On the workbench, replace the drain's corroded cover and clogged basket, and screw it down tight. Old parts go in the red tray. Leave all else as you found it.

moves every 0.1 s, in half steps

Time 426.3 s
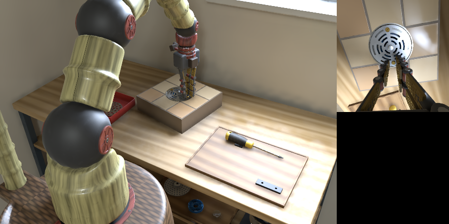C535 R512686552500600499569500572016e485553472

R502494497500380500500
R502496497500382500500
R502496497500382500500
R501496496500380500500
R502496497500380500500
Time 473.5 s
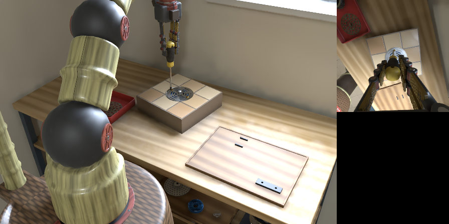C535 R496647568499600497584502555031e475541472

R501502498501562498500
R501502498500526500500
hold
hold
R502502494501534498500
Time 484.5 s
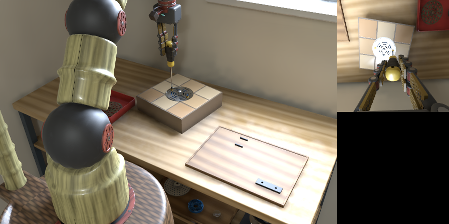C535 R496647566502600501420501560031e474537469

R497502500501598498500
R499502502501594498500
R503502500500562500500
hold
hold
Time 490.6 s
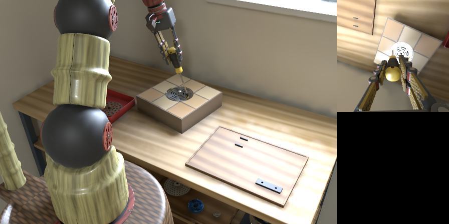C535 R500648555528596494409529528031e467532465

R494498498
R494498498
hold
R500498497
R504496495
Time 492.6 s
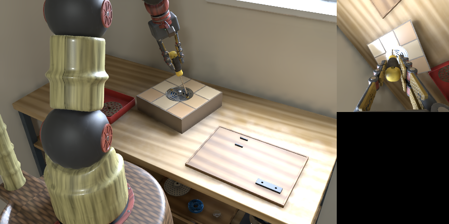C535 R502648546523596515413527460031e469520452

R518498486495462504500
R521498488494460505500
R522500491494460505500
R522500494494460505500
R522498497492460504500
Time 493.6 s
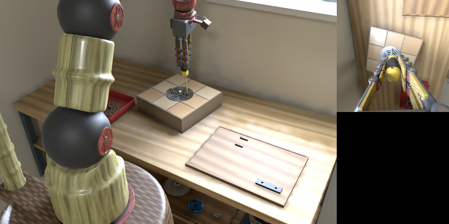C535 R511647546501599513458512410031e480522452

R504504498498490499500
R501504496
hold
R502504497500498497500
R505502496498486499500
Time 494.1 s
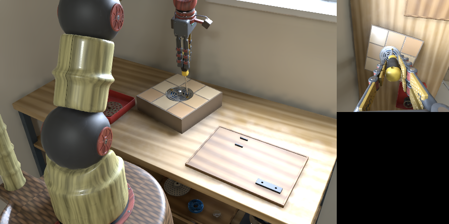C535 R511647546501599513460513409031e481523452

R509502494500470497500
R511502496500462497500
R511500496500460497500
R510500497500460497500
R510498497500460497500
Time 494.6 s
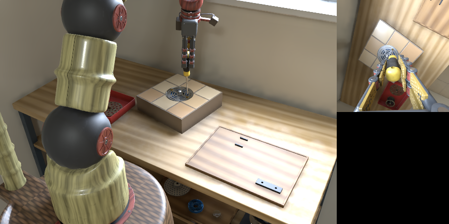C535 R513647546496599513494513401031e483523452

R510498497500460497500
R510498497500462497500
R507498498500476497500
hold
hold
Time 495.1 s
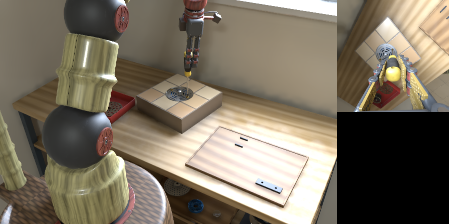C535 R515647546493599512515513402031e485525453

R500490497
R500482500496496495500
R496474509488470486500
R486474519479442477500
R480484527470422473500
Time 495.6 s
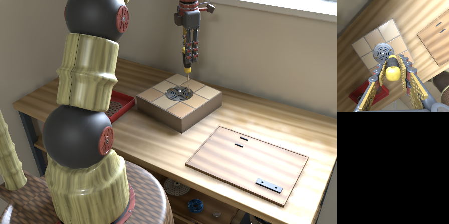C535 R513643549502600501542500409031e482526456

R479492529465416474500
R483504527463418480500
R486510522466430485500
R492508511479458492500
R497500500492484497500
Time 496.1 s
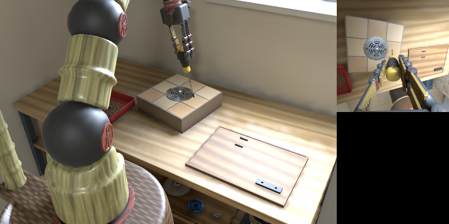C535 R510646555521596481581472449031e475540471

hold
hold
R489498504
R478500516498500499500
R473502520497500498500
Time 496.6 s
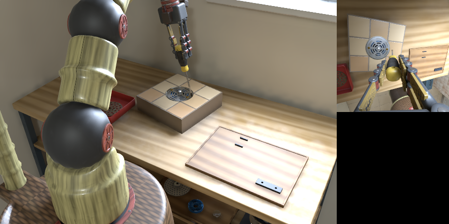C535 R507645557521596481581472449031e474541472

R474502518
R483502510
R492500504501500498500
R497498498
R498498496
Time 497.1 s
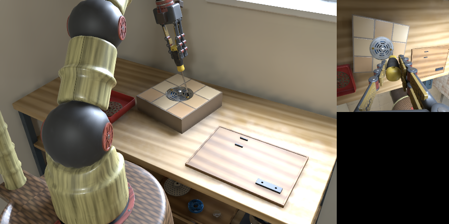C535 R504647560522595480581470449031e471544475

hold
hold
hold
hold
R501498498
R501500498
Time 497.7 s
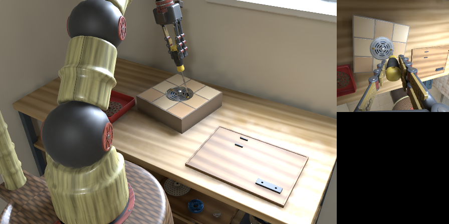C535 R504647560522595480581470449031e471545475

R501502498
R501502498
R500502497
R501496496
hold
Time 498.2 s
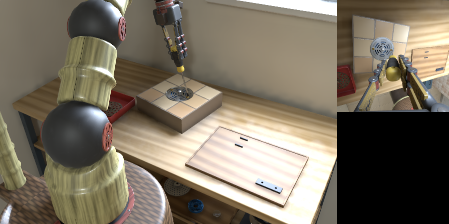C535 R504648560523595480581470449031e471546476

hold
hold
hold
hold
R497496498
R496498499
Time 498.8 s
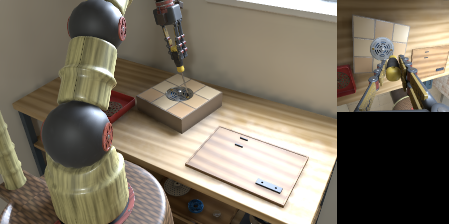C535 R504648560523595480581470449031e471545476

R494498501
R494498501
R493500500
R494498498
R494498498
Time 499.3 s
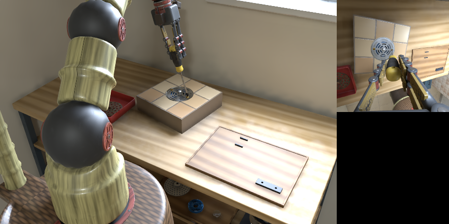C535 R502648561524595479580469450031e470546476

R496498499
R500498497
R504496495
hold
hold
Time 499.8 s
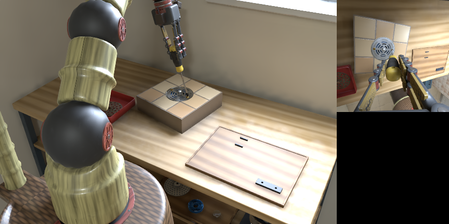C535 R503648561523595480581469449031e471546476

hold
hold
R503498500500508503500
R508498503500524503500
R514498505502536501500
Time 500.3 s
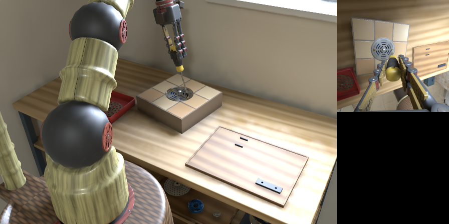C535 R503648562521595477575469441031e472549478

R515498506502542501500
R516498505503542500500
R516498505503542500500
R518498503503540500500
R518498503503540500500
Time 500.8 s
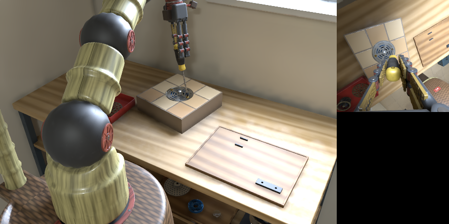C535 R507648565510595471549470418031e477560482

R517498500503540500500
R518498499501540498500
R518498496503540500500
R519496491504540501500
R520496487506540499500
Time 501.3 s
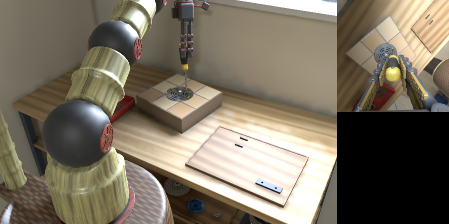C535 R512648565499596471517472406031e483567484

R519496481508540499500
R517496480508540499500
R515498479508540499500
R513502480507540498500
R510504480507540498500
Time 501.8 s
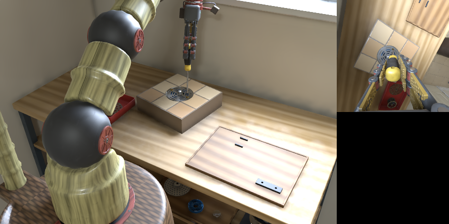C535 R516647561491598481482479404031e488557478

R508504479507540498500
R507506478507540498500
R503506480505532496500
hold
R498506493498504499500
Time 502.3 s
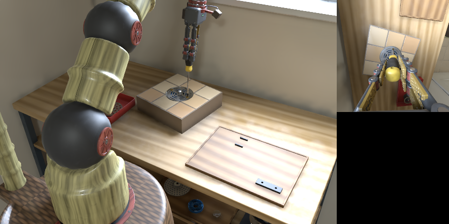C535 R517647558489599489458485411031e489547472

hold
hold
R494506481505512496500
R490504470512528491500
R487504460516540489500
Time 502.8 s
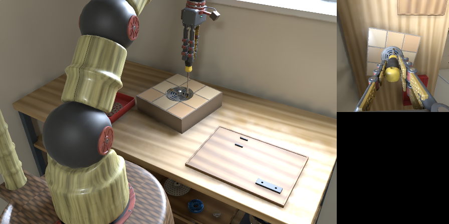C535 R516647557491599494449490415031e488541468

R487504463512550491500
R492506474504568495500
R497506488497586500500
R499506492496596502500
R498506493498592503500
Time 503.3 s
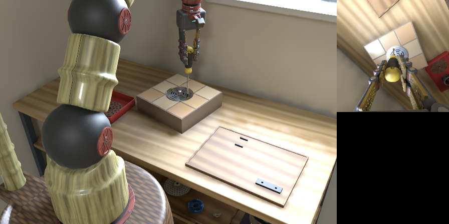C535 R514647552497600504405498469031e484531460

R496506492499560502500
R498506493499526502500
hold
R498506496
R498506496499508502500
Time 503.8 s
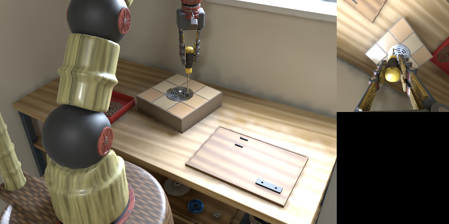C535 R514647551498600504401498487031e484530459

R496506495499538502500
R495506494499566502500
R495506494500554500500
R496506495499526502500
hold
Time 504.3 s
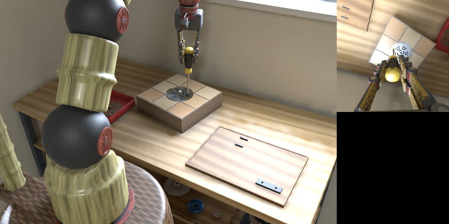C535 R514647551499600505402499519031e483530459

hold
R500506497500496500500
R498504496500490500500
R498498496500490500500
R499488494
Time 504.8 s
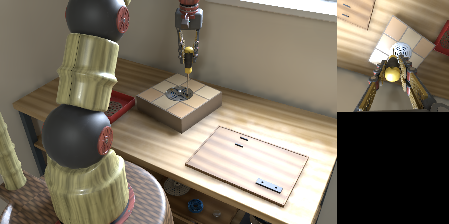C535 R514647551499600504401499514031e483530459

R508472486500494500500
R520456473497492498500
R544460448493484492500
R566478424491474486500
R585494409484464481500
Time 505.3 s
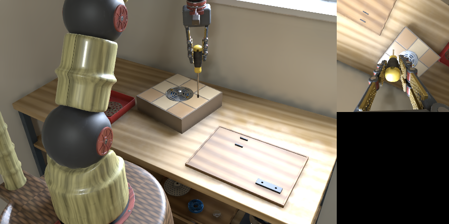C535 R524641539505600500400505500031e484524453

R592496402479456477500
R595496398473452475500
R593498397469448475500
R593500397465446474500
R593504397461446476500
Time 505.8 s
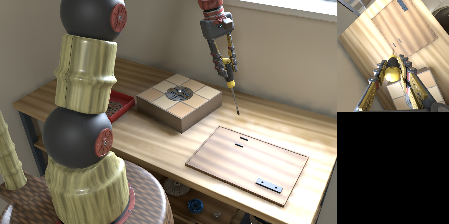C535 R547641514529594483413518454031e487520446

R592516399458448479500
R590534402459450482500
R579560414459456485500
R563582428462462487500
R542592454468470489500
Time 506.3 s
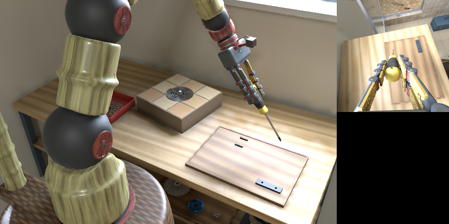C535 R565653494547582469437507422031e493525447

R523590475476478492500
R508576489486488495500
R502558494
R500530497
hold
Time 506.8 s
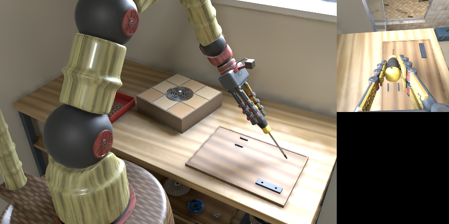C535 R568671490554577465446500416031e497537455

R500498497
hold
hold
hold
R500498500
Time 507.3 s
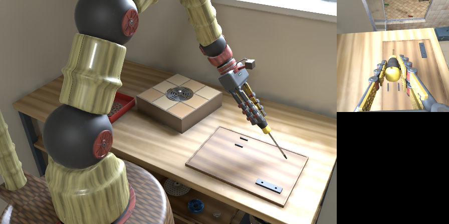C535 R568671490554577465446500416031e497537455

hold
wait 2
R501496498500500500506
hold
R492500501
R474506511
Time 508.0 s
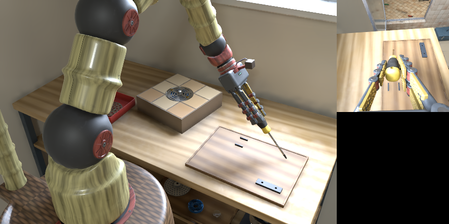C535 R568671491553577465446500416031e497538455

R463520520
R461538523
R465552521497498500500
R470560517495498504500
R475562514492500507500
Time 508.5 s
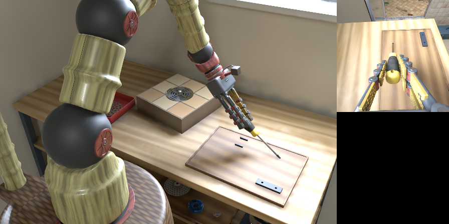C535 R559680497554576464446498416031e494546463

R480562510491500508500
R484558508488500509500
R488552506488500509500
R492542504492500507500
R494532501496500505500
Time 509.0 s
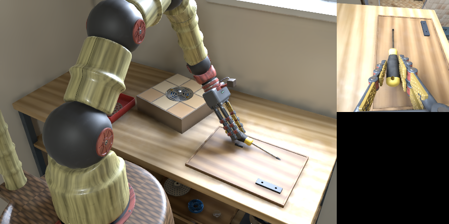C535 R555696500548575456446486417031e495560471

R498522499
R500514497500498503500
R501504498
hold
hold
